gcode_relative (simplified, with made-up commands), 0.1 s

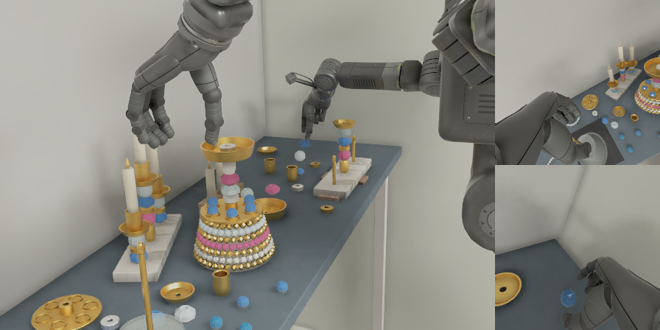R 527 -588 48, 17 9 -98, 45 -89 0, 43, tips 15 7 124, 15 86 125, 7 43 74, -10 40 66, -21 39 60. L 328 433 337, 0 -20 -98, -100 0 0, 47, tips 15 -16 124, 21 -78 126, 4 -78 125, -12 -78 122, -27 -80 109. Base. Camera -25 1019 518, 40 -86 -32, -91 -41 -5

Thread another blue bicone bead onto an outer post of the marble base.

T1 G91 G1 X0.8 Y0.6 Z-6.4 A0.0 B0.0 C0.0 S37.2
T1 M100 (thumb) 0.0 5.6 0.0
T1 M100 (index) 0.0 -6.2 0.0
T2 G91 G1 X0.0 Y0.0 Z0.0 A0.0 B0.0 C0.0 S47.7
